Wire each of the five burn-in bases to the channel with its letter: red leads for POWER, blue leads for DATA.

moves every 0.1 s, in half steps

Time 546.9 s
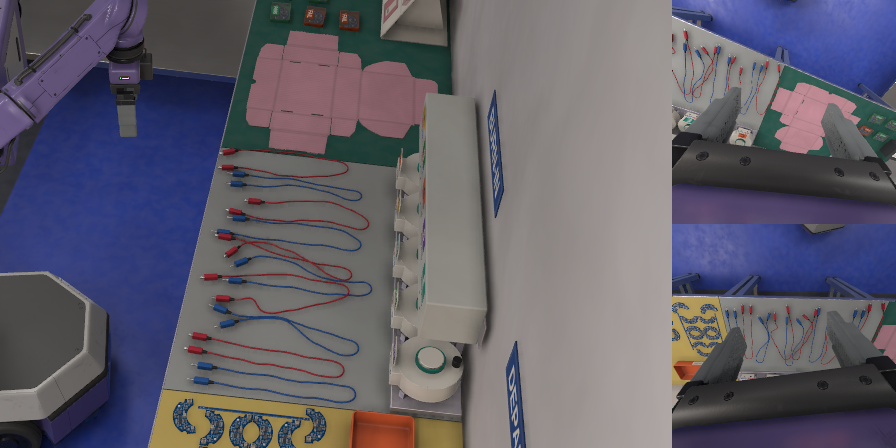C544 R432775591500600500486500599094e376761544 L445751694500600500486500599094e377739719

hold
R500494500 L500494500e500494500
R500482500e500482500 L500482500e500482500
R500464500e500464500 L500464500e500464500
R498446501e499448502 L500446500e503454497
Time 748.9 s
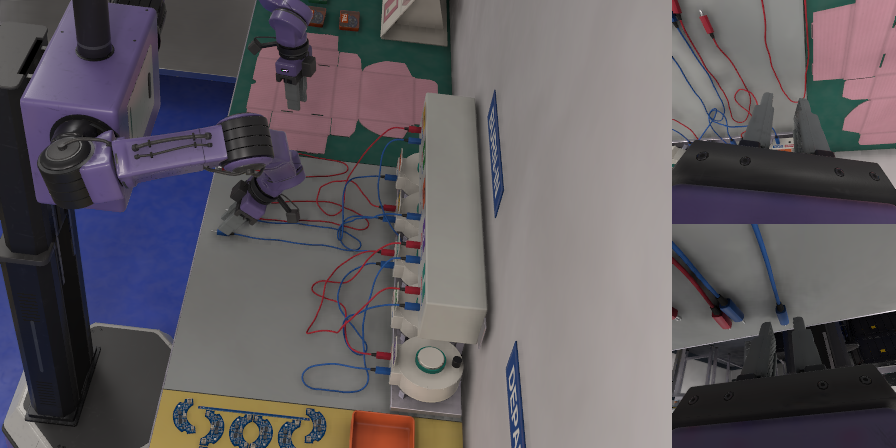C544 R473876627444583506490500401023e484769571 L508836688513599495538500592027e443740737

R500526500
R500516500
hold
R500502500500500500477
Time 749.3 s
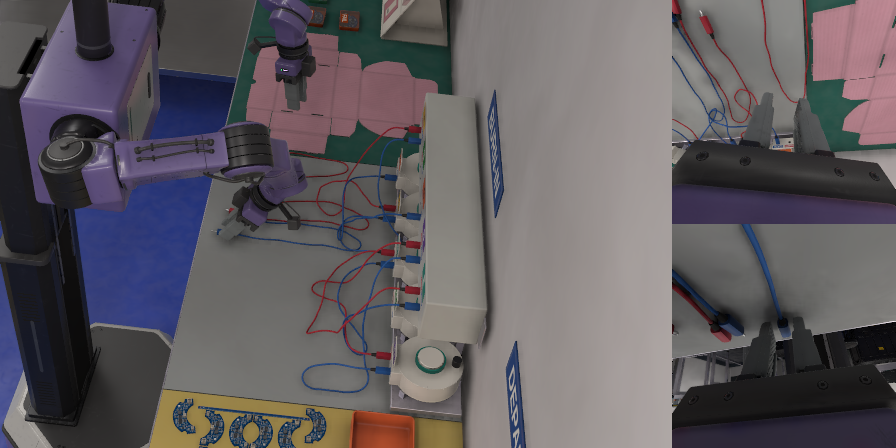C544 R473880628443582505490500400023e484773571 L508836689513599495538500592027e443740737

hold
hold
hold
hold
R499492498
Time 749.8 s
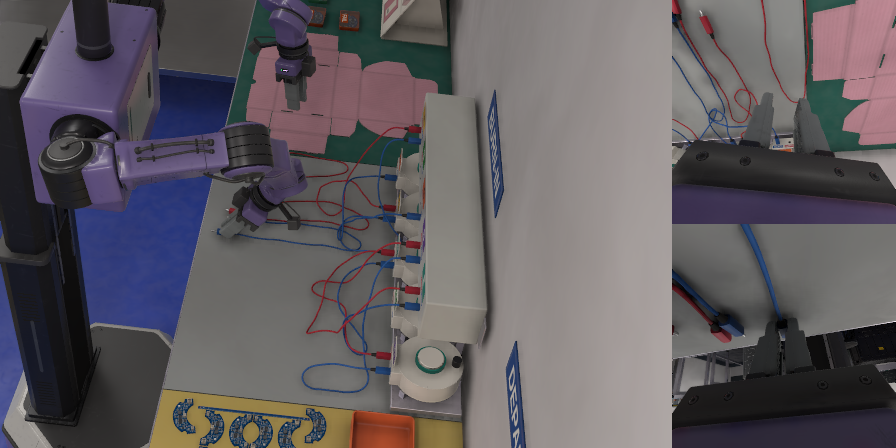C544 R473880628443582505490500400011e484773571 L508836689513599495538500592027e443740737

R499482498
R501454498500502500500
R503432497500506500500
R513418488500520500500
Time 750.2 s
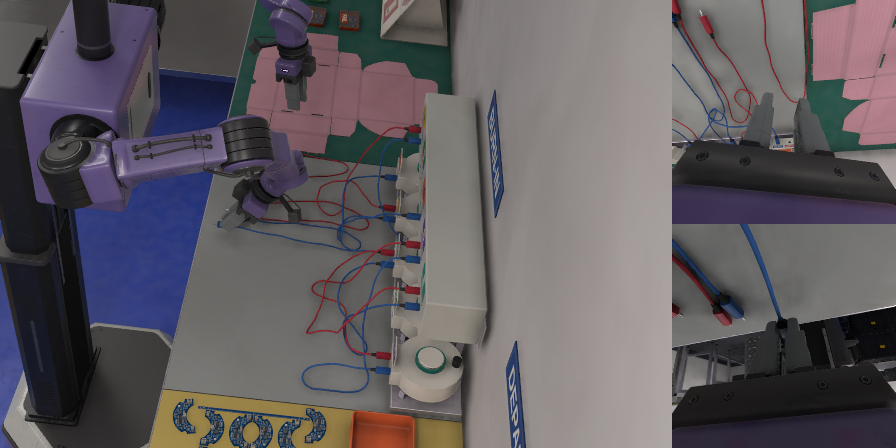C544 R473872627444582507488500401011e484768569 L508836689513599495538500592027e443740737

R522424475501538502500
R539440457501564502500
R554458444501584502500
R567472432500600500500
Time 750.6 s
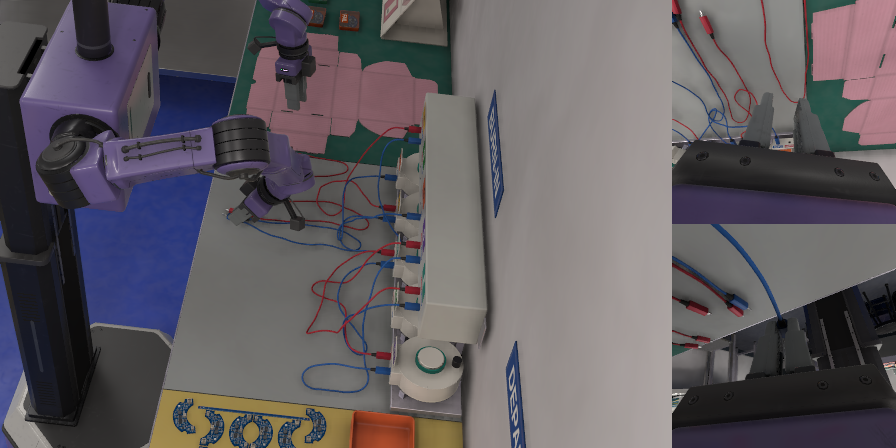C544 R480862620450582527453500412011e483757556 L508836689513599495538500592027e443740737

R574478426500608500500
R578478420500612500500
R580478418500612500500
R582478417500612500500
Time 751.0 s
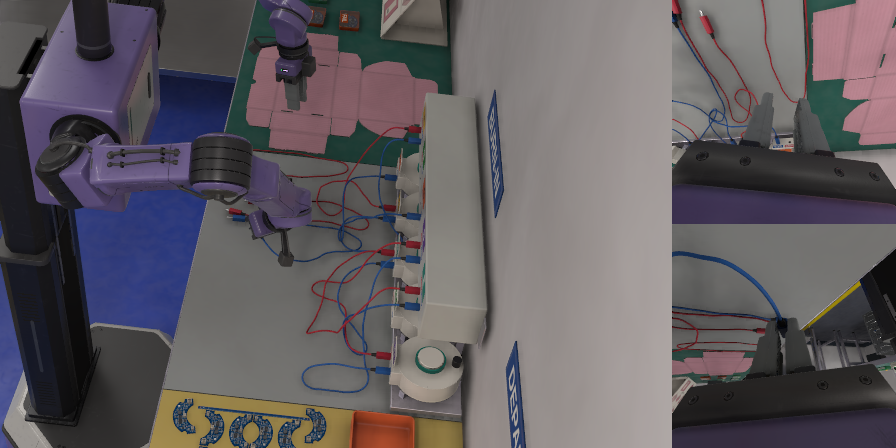C544 R493859607476582552409500459011e477750535 L508836689513599495538500592027e443740737

R581478415500612500500
R582478413500612500500
R583478408500612500500
R585478406498612501500
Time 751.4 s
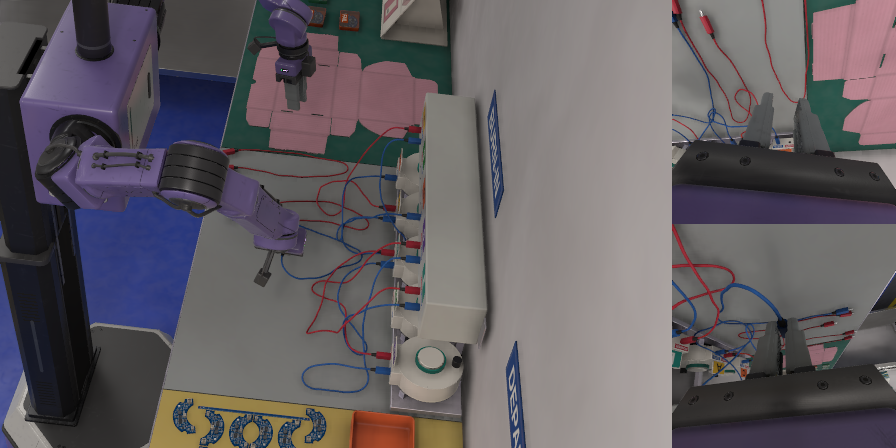C544 R507855592513582556403500523011e468745522 L508836689513599495538500592027e443740737

R586478403498614501500
R592478404498614499500
R601480405498614499500e492472521
R613484416498612499500e514476552
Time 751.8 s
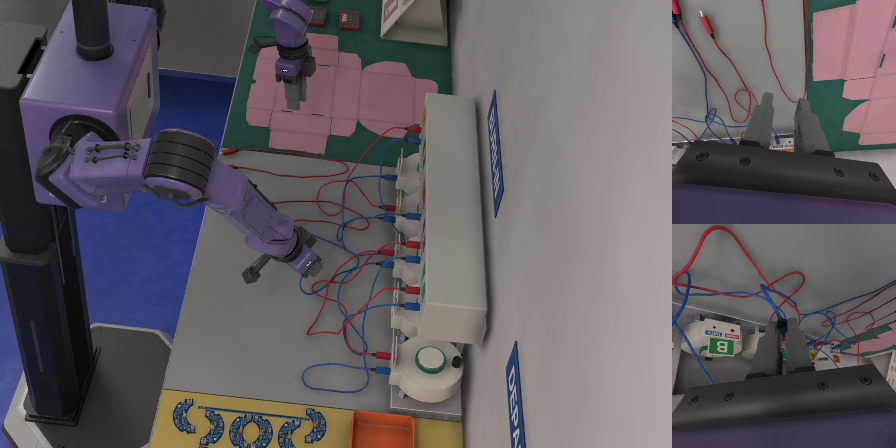C544 R523851576545582536438499579011e463739521 L508836689513599495538500592027e443740737

R621490429498610501500e534480586
R622494449498602499500
R616500468498590499500
R595514484499568498500
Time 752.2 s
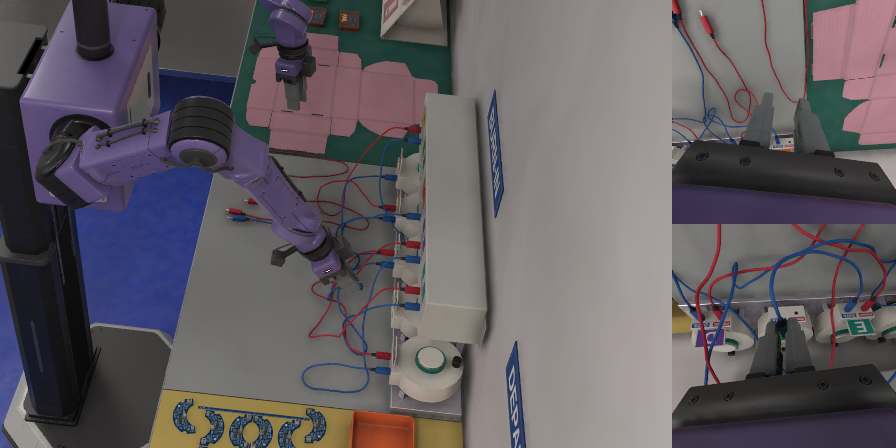C544 R542851566556582504492500600011e469736537 L508836689513599495538500592027e443740737

R574530495499544498500
R546556501499522498500
R525574501
R511580503500502500500
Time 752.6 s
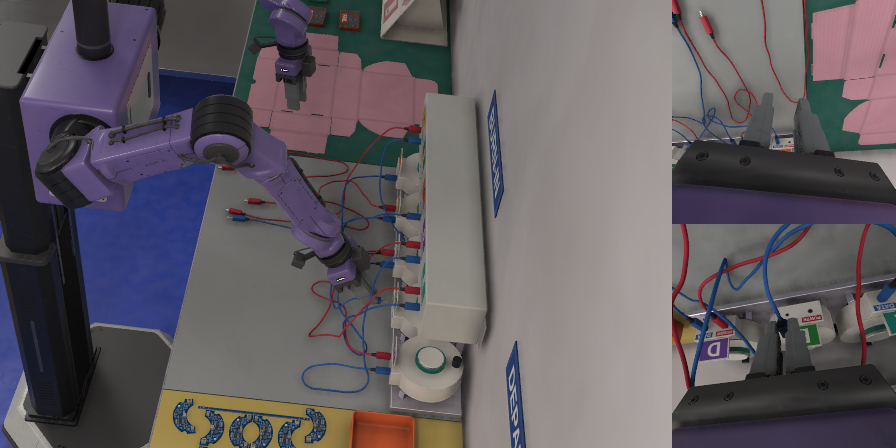C544 R550860566557582495507501600011e477743547 L508836689513599495538500592027e443740737

R503574503
R502552506
R499532504
hold
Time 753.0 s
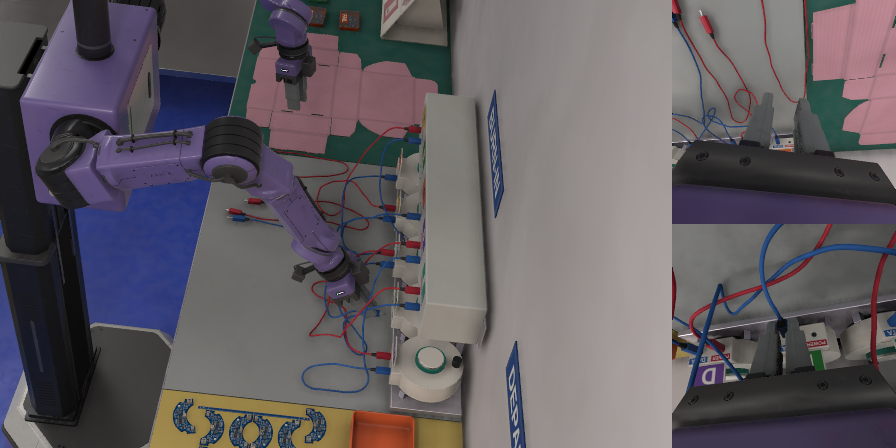C544 R551869566557582496507500600011e481752546 L508836689513599495538500592027e443740737

R498506501
hold
hold
hold
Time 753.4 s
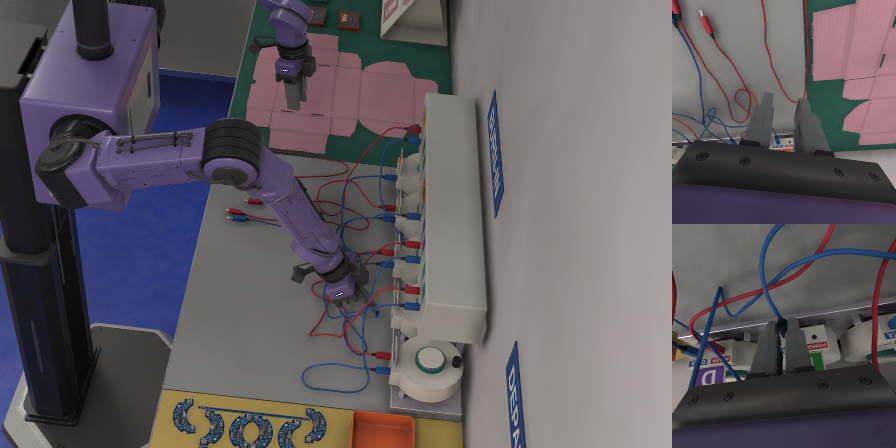C544 R550869566557582496507500600011e481753546 L508836689513599495538500592027e443740737

hold
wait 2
R504500501
R511500501
R517500501
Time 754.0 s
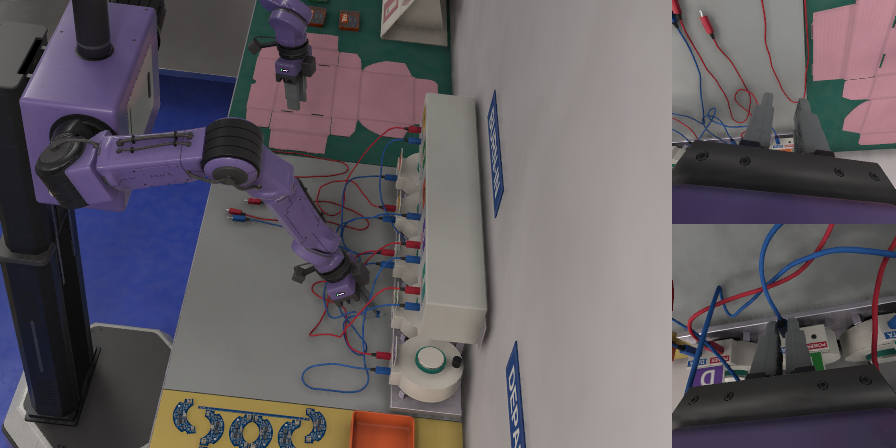C544 R551869566557582496507500600011e481753546 L508836689513599495538500592027e443740737

R518500499
R520498498
R522500498501500498500
R527500498
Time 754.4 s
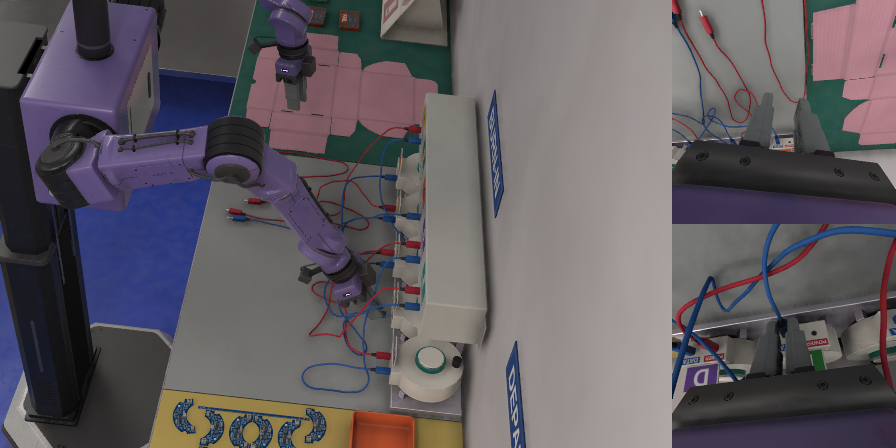C544 R554869566557582496507500600011e481754548 L508836689513599495538500592027e443740737

R530500497
R537498497
R536500495498500494500
R541500496499500490500
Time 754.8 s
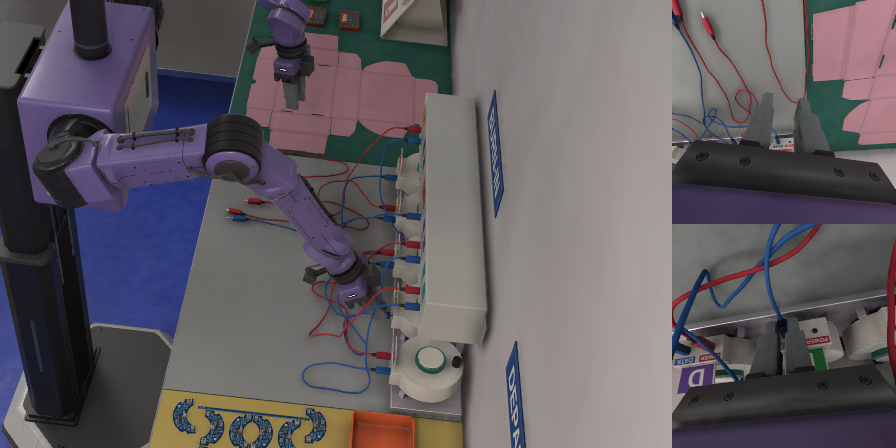C544 R556869566556583496507500600011e482755551 L507835689513599495538500592027e443740737

R538500495
hold
R532498497500502494500
hold
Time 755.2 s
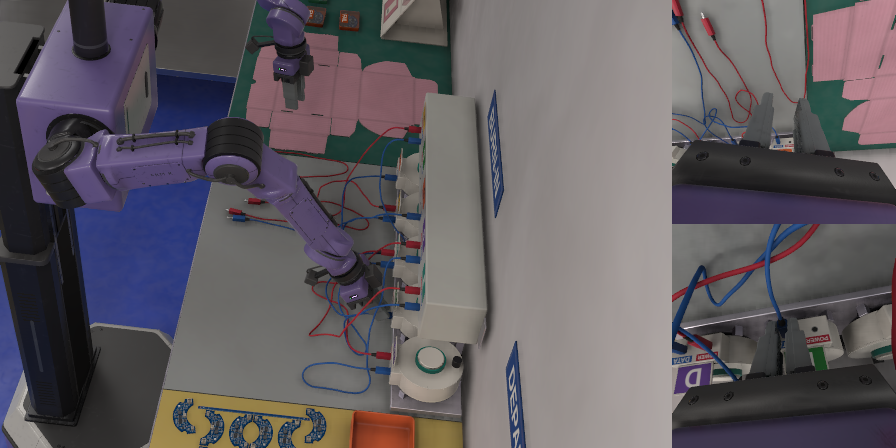C544 R557869566558582497506500600011e482756550 L507835689513599495538500592027e443740737

hold
hold
hold
R516498497499500496500
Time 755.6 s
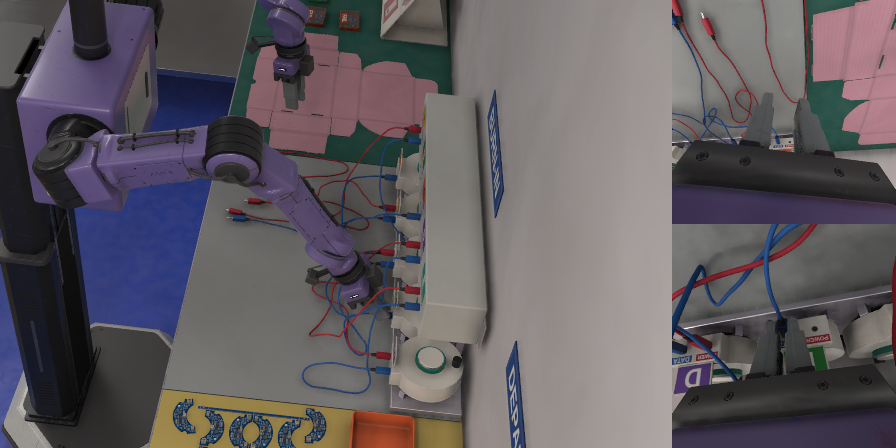C544 R557869566557582496507500600011e482756550 L507835689513599495538500592027e443740737

R504498499499500498500
R502498499
R502498499500500500515
hold
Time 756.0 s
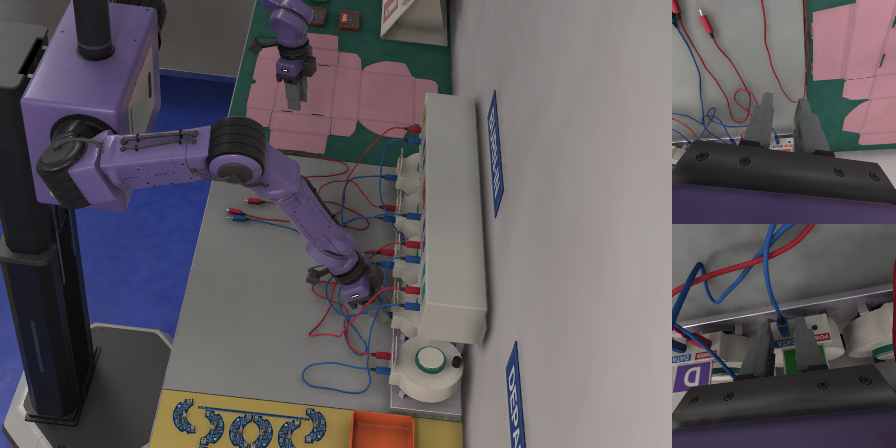C544 R558869566557582496507500600026e482755550 L508836689513599495538500592027e443740737

hold
hold
hold
hold
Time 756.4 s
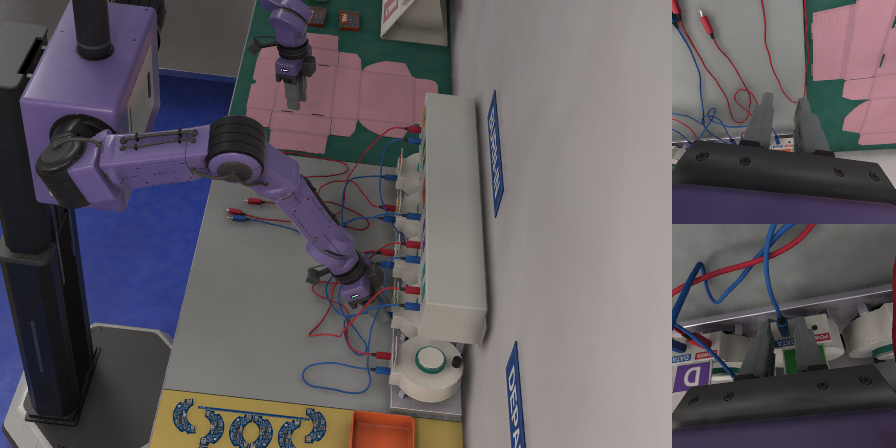C544 R558869566557582496507500600026e482755550 L508836689513599495538500592027e443740737

R500494500
R498482501
R490460501e487466498
R476442503
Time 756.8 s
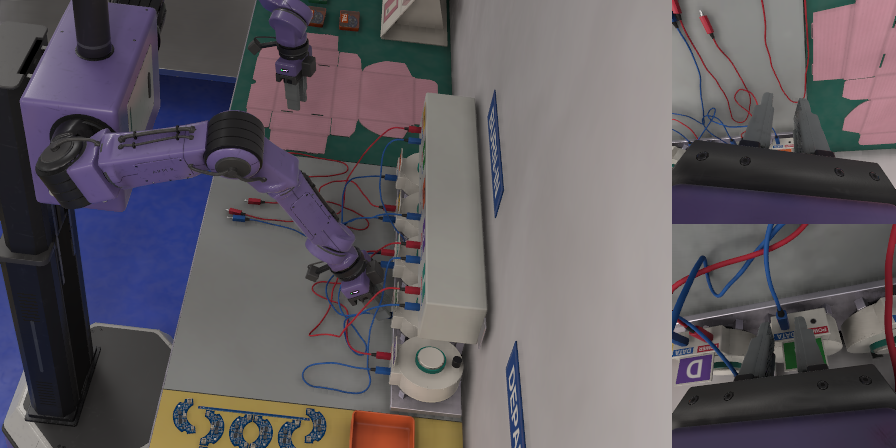C544 R557865566557582496507500600026e481753550 L508836689513599495538500592027e443740737

R453436504
R430442504
R412456505
R402468506500502500494
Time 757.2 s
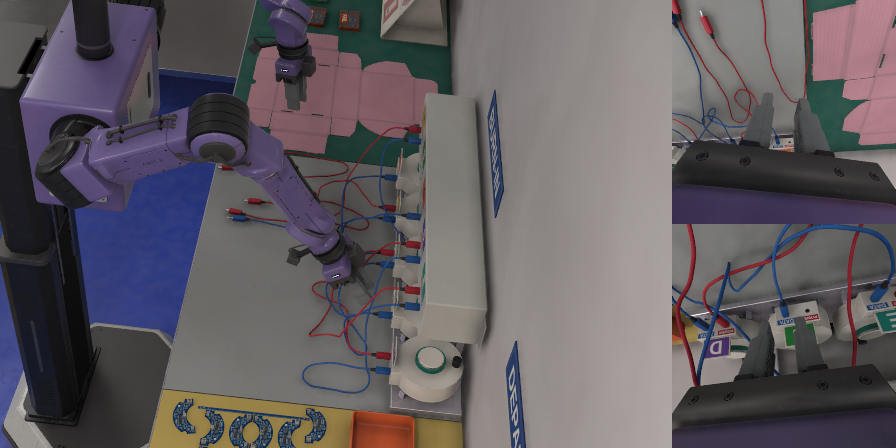C544 R545856567558582496507500600026e475741546 L508836689513599495538500592027e443740737

R392476507
R388480508
R393482507
R408484507e472474475
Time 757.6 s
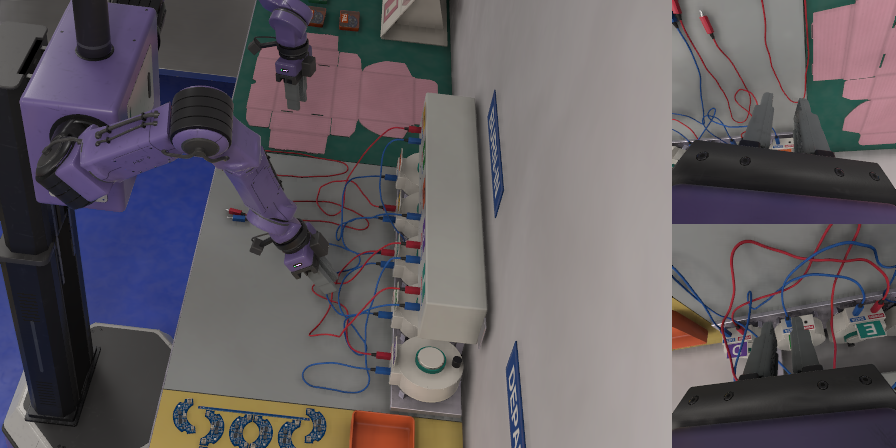C544 R527852568558582496507500600020e469734541 L508836689513599495538500592027e443740737

R437490504
R463494503
R484500501
hold
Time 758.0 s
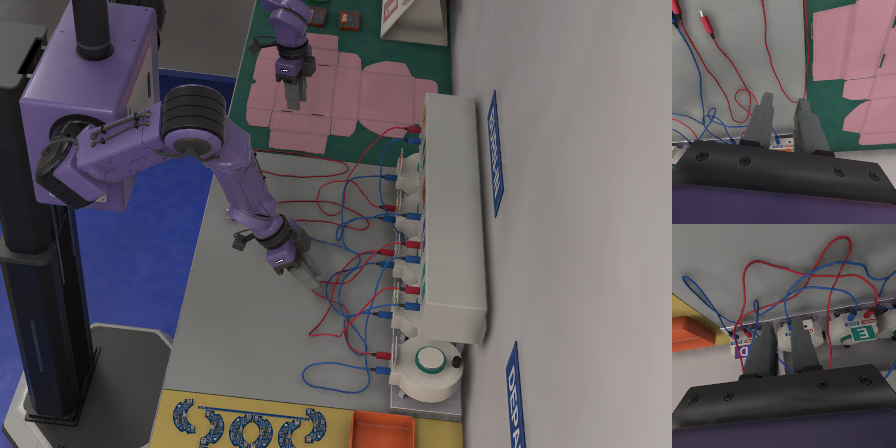C544 R521851568558582496507500600020e466732538 L508836689513599495538500592027e443740737

hold
hold
R499500502500496500500
R497500509500490500500
R489504526501474502500
